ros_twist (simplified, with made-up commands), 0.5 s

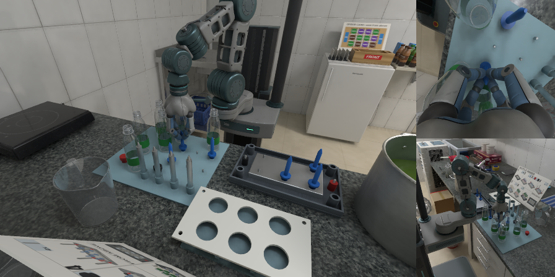R 420 -110 81, 0 0 -100, 94 -33 0, 6, tips 0 -12 157, 13 0 156, 0 14 158, -13 0 157. Base. Camera 978 228 484, -77 -32 -55, -39 92 1

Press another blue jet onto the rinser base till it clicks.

twist: {linear: {x: 0.005, y: 0.056, z: 0.118}, angular: {x: 0.00, y: 0.00, z: 0.07}}
gripper: {position: 0.000}
thumb: {thumb_x: 0.000, thumb_y: 0.004, thumb_z: -0.004}
index: {index_x: -0.007, index_y: 0.000, index_z: -0.005}
middle: {middle_x: 0.000, middle_y: -0.006, middle_z: -0.007}
ring: {ring_x: 0.005, ring_y: 0.000, ring_z: -0.006}
cmd_vel: {linear: {x: 0.000, y: 0.000}, angular: {z: 0.000}}
